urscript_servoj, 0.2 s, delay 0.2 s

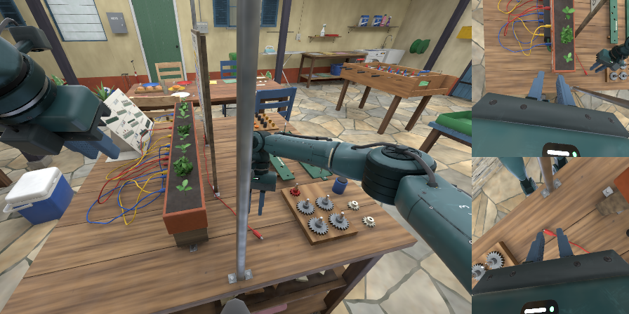R joints 84 11 -99 58 111 -93 -123, 483 -57 122, -42 6 -90, 19 98 -2, 25. L joints 134 62 -95 132 -80 92 -110, 371 220 412, 50 0 -87, 0 -100 0, 25. Torso joints 485. Base. Head 0 35. Camera 117 0 580, 82 0 -58, 0 -100 0
servoj([1.4603, 0.1973, -1.7299, 1.0086, 1.9336, -1.6190, -2.1534]) # right
rq_move(197) # right
servoj([2.3398, 1.0895, -1.6495, 2.3103, -1.3945, 1.5996, -1.9219]) # left
rq_move(196) # left
set_torso([0.485])
set_base([0.000, 0.000, 0.0000])
set_head([-0.0018, 0.6178])

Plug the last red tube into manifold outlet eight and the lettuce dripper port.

servoj([1.3888, 0.0626, -1.7682, 0.7943, 1.8823, -1.7246, -2.5233]) # right
servoj([2.3390, 1.0898, -1.6500, 2.3113, -1.3956, 1.5986, -1.9213]) # left
set_base([0.000, 0.000, 0.0003])
